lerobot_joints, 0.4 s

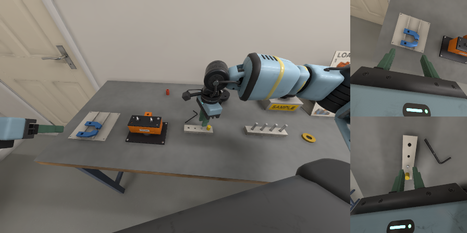R joints 122 47 -97 109 -87 85 -27, 483 -214 64, 0 2 -100, 100 -2 0, 22. L joints 148 75 -114 129 -104 62 43, 497 313 158, 57 -15 -81, -26 -97 -1, 66. Torso joints 402. Base. Head -14 47. Camera 193 -19 446, 66 -16 -73, -24 -97 0
{"right_j1.pos": 122.3, "right_j2.pos": 46.8, "right_j3.pos": -96.8, "right_j4.pos": 109.0, "right_j5.pos": -86.9, "right_j6.pos": 85.2, "right_j7.pos": -27.3, "right_grip.pos": 20, "left_j1.pos": 148.0, "left_j2.pos": 75.5, "left_j3.pos": -113.6, "left_j4.pos": 128.8, "left_j5.pos": -103.9, "left_j6.pos": 62.3, "left_j7.pos": 42.6, "left_grip.pos": 60, "t1.pos": 401.6, "forward.pos": 0.0, "left.pos": 0.0, "turn_left.pos": 0.0, "pan.pos": -13.8, "tilt.pos": 47.0}

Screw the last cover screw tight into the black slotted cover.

{"right_j1.pos": 120.0, "right_j2.pos": 47.0, "right_j3.pos": -97.6, "right_j4.pos": 109.2, "right_j5.pos": -89.2, "right_j6.pos": 83.3, "right_j7.pos": -27.1, "right_grip.pos": 20, "left_j1.pos": 148.0, "left_j2.pos": 75.4, "left_j3.pos": -113.6, "left_j4.pos": 128.8, "left_j5.pos": -103.9, "left_j6.pos": 62.3, "left_j7.pos": 42.6, "left_grip.pos": 60, "t1.pos": 401.6, "forward.pos": 0.0, "left.pos": 0.0, "turn_left.pos": 0.0, "pan.pos": -13.7, "tilt.pos": 46.9}
